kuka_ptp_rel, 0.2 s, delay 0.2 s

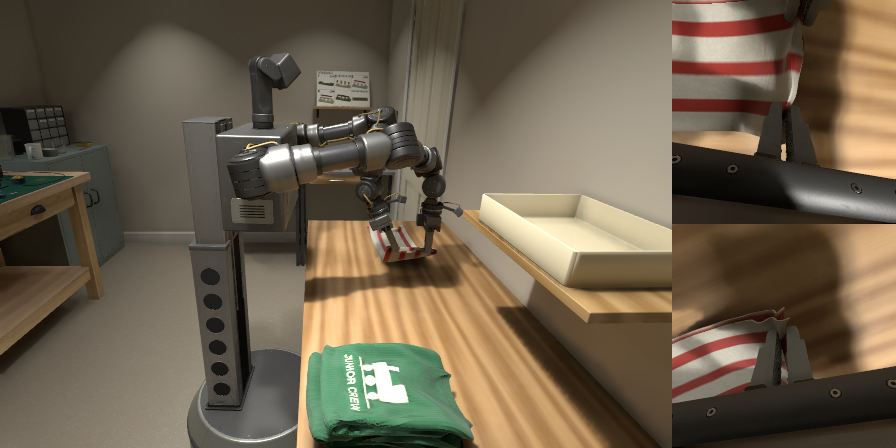R joints 103 -8 -120 65 -73 24 -13, 581 -31 82, -2 -11 -99, -9 -99 11, 8. L joints 106 -5 -113 115 -67 -23 26, 473 -26 86, 44 -14 -89, -8 -99 11, 6. Torso joints 679. Base. Camera 278 -1145 566, 0 94 -34, 100 1 2

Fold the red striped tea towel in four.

R: PTP_REL {A1 0.06, A2 0.46, A3 0.43, A4 0.79, A5 -0.09, A6 -0.55, A7 0.69}
R: GRIP(8.2)
L: PTP_REL {A1 -0.11, A2 0.32, A3 0.06, A4 0.07, A5 0.34, A6 -0.04, A7 -0.69}
L: GRIP(7.4)
